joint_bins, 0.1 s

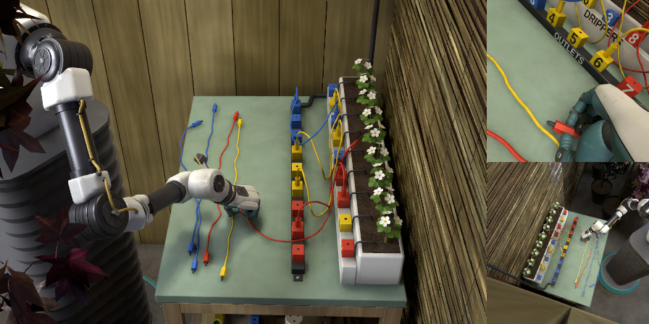R joints -32 37 106 10 -36 53, 303 -404 -1, 8 17 -98, 90 -43 0, 2, tips 17 34 107, 18 59 108, 6 43 74, -10 40 66, -21 39 59. Torso joints 439. Base. Camera -593 -1267 1242, 55 52 -65, 66 -75 -4

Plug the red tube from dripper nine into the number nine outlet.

128 128 128 128 128 128 2 128 130 126 128 126 126 128 128 128 128 128 127 128 128 128 128 128 128 128
